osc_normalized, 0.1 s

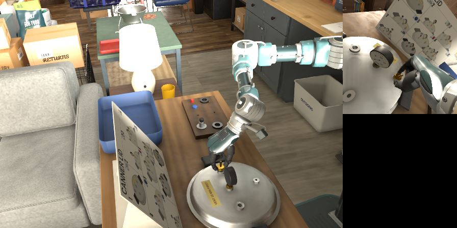R 610 -33 69, 0 0 -100, 100 -1 0, 11, tips 15 28 124, 15 63 125, 6 45 63, -10 43 56, -22 42 51. Base. Camera 988 662 829, -25 -79 -57, -94 34 -6

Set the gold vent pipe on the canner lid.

[0.000, 0.000, 0.000, 0.000, 0.000, 0.000, 1.00, 0.000, 0.000, 0.000, 0.000, 0.011, 0.007, 0.000, -0.001, 0.006, 0.001, -0.002, 0.007, 0.000, 0.000, 0.000, 0.000, 0.000, 0.000]
